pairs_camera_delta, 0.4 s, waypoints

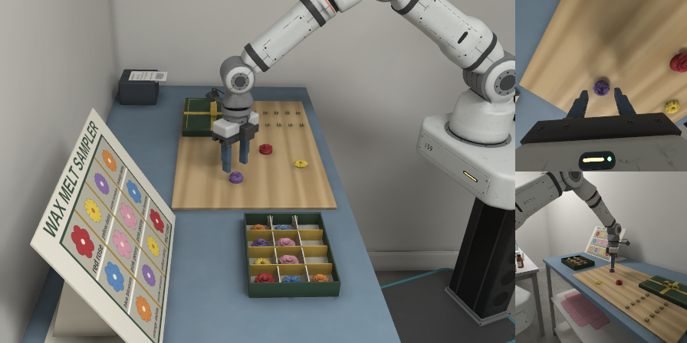R -54 -21 1322, -4 86 52, 66 -36 66, 48. Base. Camera 721, 4 -86 -51

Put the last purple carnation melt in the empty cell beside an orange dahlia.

position x=-1 y=+27 z=+17 rotation rx=+0.2 ry=-0.1 rz=-0.4
